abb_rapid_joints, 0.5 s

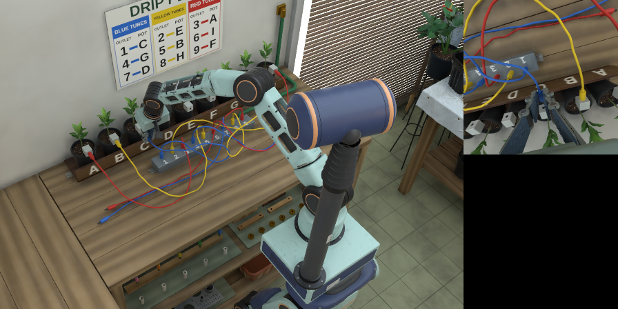R joints -8 50 22 75 -36 43 43, 688 216 135, 35 -1 -94, 0 100 -1, 12. Torso joints 368. Base. Camera -536 780 1486, 54 -41 -73, -58 -82 4
MoveAbsJ [-8.4,49.7,21.8,75.1,-36.1,43.2,43.4], vmax, fine, tool0;
g_MoveTo 12.4;
Set_torso [367.7];
Set_base [0.0,0.0,0.0];

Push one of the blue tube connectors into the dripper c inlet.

MoveAbsJ [-7.8,51.2,22.3,72.1,-35.4,45.1,41.4], vmax, fine, tool0;
g_MoveTo 0.3;
Set_base [0.2,-0.1,0.0];
